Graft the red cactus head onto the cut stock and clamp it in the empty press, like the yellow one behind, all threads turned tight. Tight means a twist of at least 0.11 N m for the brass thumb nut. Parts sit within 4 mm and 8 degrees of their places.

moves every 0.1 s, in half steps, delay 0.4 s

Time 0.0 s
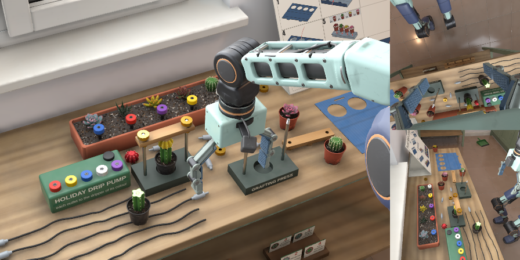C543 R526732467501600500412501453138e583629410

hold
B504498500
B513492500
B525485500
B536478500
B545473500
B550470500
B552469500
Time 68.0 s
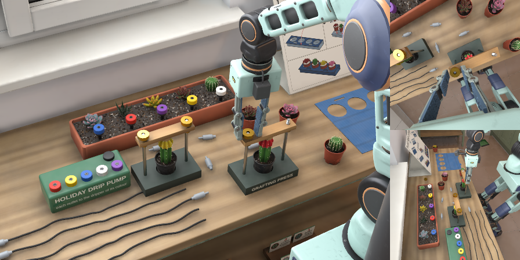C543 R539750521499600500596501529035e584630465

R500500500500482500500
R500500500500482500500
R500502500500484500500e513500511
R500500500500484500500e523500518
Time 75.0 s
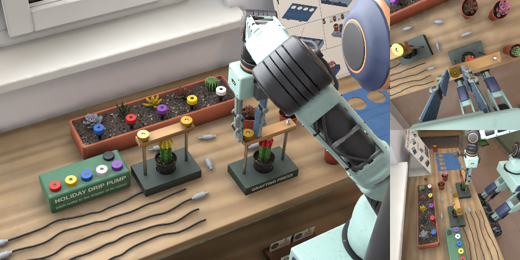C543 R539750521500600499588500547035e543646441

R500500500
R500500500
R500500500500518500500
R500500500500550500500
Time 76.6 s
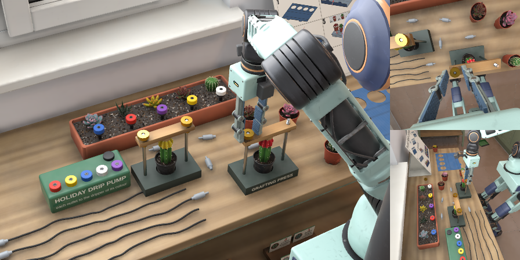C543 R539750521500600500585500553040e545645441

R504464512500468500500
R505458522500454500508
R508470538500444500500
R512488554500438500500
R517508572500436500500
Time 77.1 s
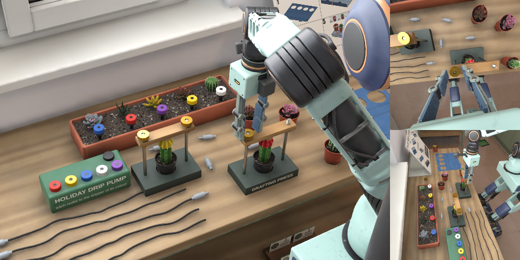C543 R539748522500600500581500558040e547643441

R519524585502436499500
R520536591502438499500
R521540593503436501500
R522540592501436502500
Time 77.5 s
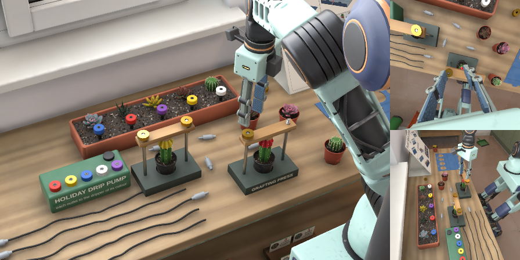C543 R541742530500600500552501585048e552640449

R523540594503436501500
R522542595503436501500
R521542593503436501500
R522542595503436501500e508552586
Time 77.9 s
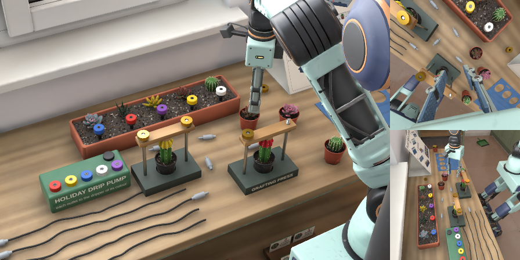C543 R545748549500600499507501600048e550644468

R522542595503436501500
R521542593503436501500
R523542594503436501500
R521542593503438501500
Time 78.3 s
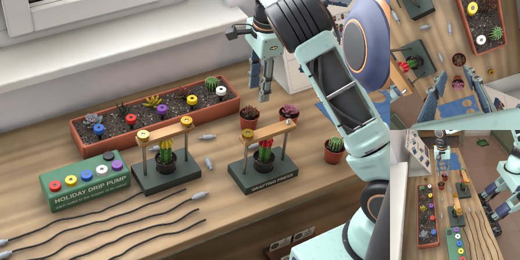C543 R549756566500600499466501594048e551653489

R519544589503440501500
R517544577503448501500
R515544560503460501500
R508536537503474501500
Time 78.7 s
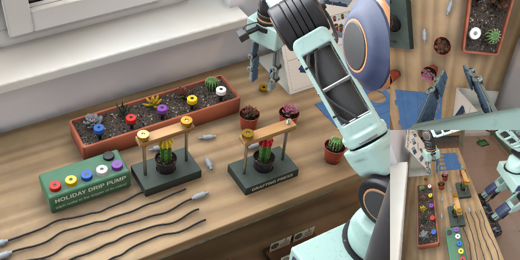C543 R554766589500600499422501563048e555667507

R503528519503486501500
R499516507
hold
hold
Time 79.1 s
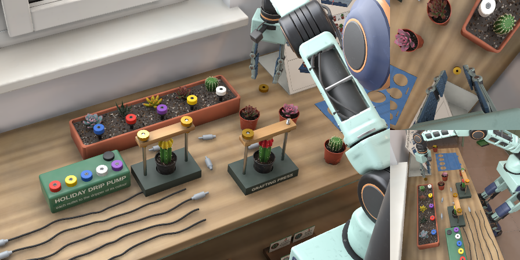C543 R558776605500600499404501529048e563682522

hold
R498506501
R499514503
R501528502
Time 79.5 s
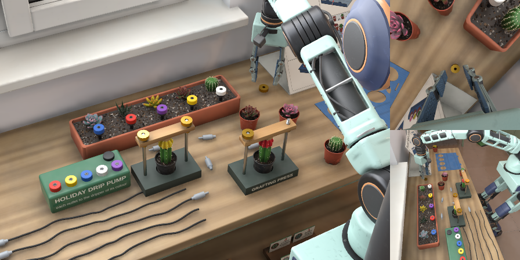C543 R558780608500600499403500523048e564686524

R501534502
R500530500
R500518500
R500510500
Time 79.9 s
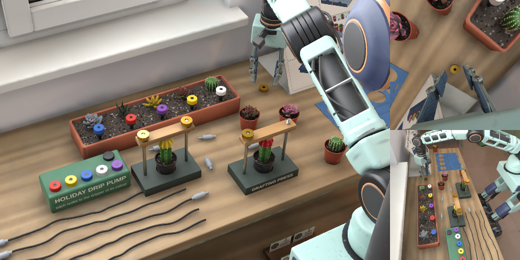C543 R558780608500600500403500523048e564687524

hold
R500500500
R500498500500500500471
hold
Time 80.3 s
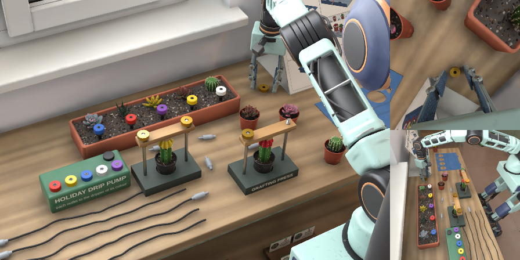C543 R558787608500600500403500523048e564690525

hold
hold
hold
hold
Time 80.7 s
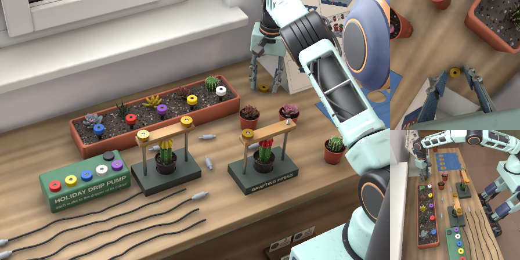C543 R558787608500600500403500523045e564690525

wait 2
R499492498500490500500
R500480496502476499500
R501464484502454499500
R501452470500434500500
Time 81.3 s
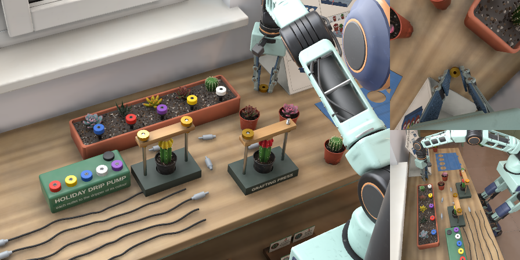C543 R558787608500600500403500523027e564690525

R504446455500420500500e500428464
R505444444500410500500
R504448433499406498500
R504450428499404498500
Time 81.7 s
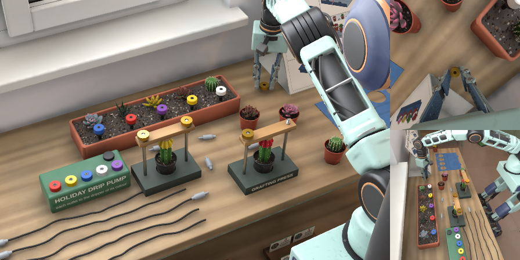C543 R558783607500600500400500504027e564685523

R504452424499402498500
R505452423501404497500
R505452423499404498500
R505452423499404498500
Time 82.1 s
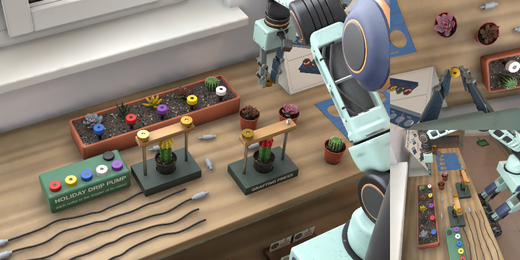C543 R559773597500600501413500451027e566667514

R505452426499404498500
R505454426499406498500
R505454426497404499500
R505452426497404499500
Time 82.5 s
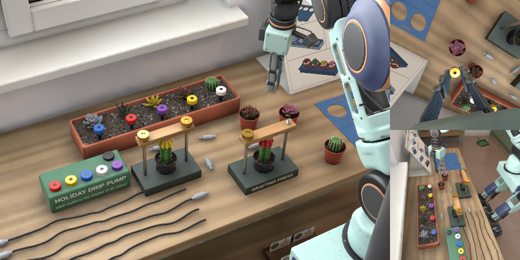C543 R560762579500600501476501403027e573650501

R505452423499404498500
R505454423500406500500
R504454424499406498500
R506458427499406498500
